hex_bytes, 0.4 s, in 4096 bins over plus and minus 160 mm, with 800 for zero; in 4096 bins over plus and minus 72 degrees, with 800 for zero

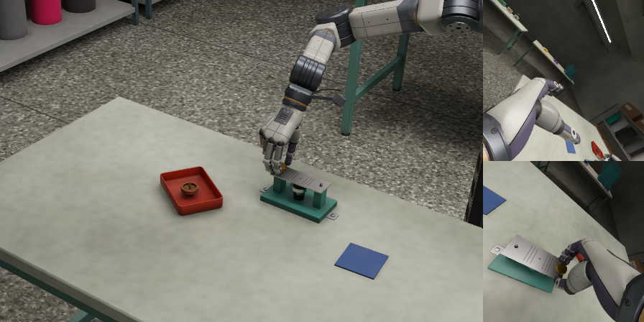R 134 995 1606, 0 100 1, -61 1 -79, 34, tips 15 23 124, 23 71 125, 6 72 125, -10 41 63, -22 40 56. L 731 797 1219, -95 0 30, 30 7 95, 96, tips 15 12 123, 21 -106 124, 4 -106 125, -13 -107 122, -28 -104 102. Base. Camera 1082, 2 52 85, 100 -4 0

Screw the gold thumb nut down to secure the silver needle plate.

7F28047FC7EF7F93D3A628008008008008008008008008008017FF8147FC804822800800800800800800000800800800800800800800800800800800800800800800800800800
